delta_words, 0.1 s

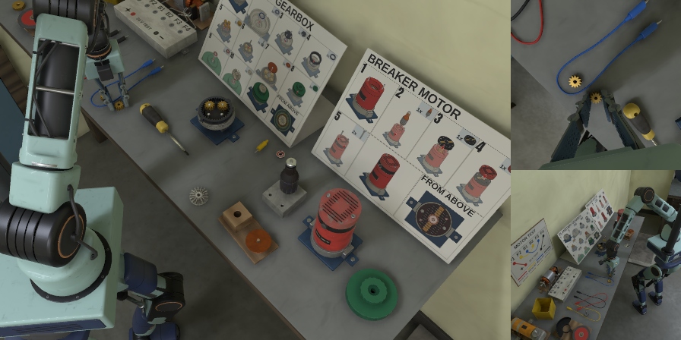R -378 978 871, 1 100 0, 94 -1 33, 25. Base. Camera 1005, 0 84 55, 100 0 0

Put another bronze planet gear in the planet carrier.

R up 9 tipaway 0 close 25
